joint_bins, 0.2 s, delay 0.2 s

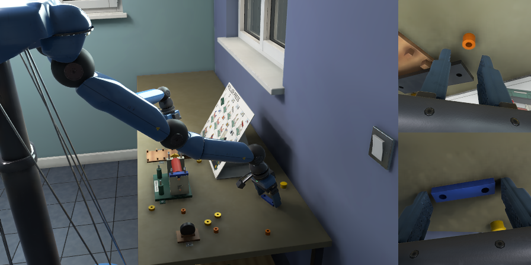R joints 9 41 31 5 -53 -14, 706 -300 18, 34 1 -94, -4 100 0, 88. L joints 22 31 54 20 -84 -88, 611 343 47, 15 -31 -94, 90 44 1, 36. Torso joints 726. Base. Camera -76 -1279 868, 41 81 -42, 89 -46 -3

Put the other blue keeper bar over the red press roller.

128 127 131 128 126 129 186 128 128 128 128 128 128 98 128 128 128 128
